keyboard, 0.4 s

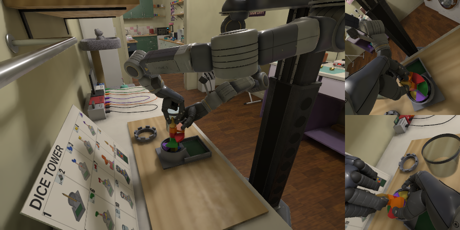R 8 373 621, -59 42 -69, -60 36 72, 35, tips 16 12 124, 15 81 126, 6 43 74, -10 40 66, -21 39 59. L -9 323 584, -3 100 -5, -93 -5 -36, 11, tips 15 -31 124, 24 -53 125, 7 -61 126, -10 -43 56, -22 -42 50. Base. Camera 502, -2 46 89, 100 4 0

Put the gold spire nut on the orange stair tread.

R> x15 L> z6 thumb 0 17 4 index 1 -5 1 middle 1 -15 6
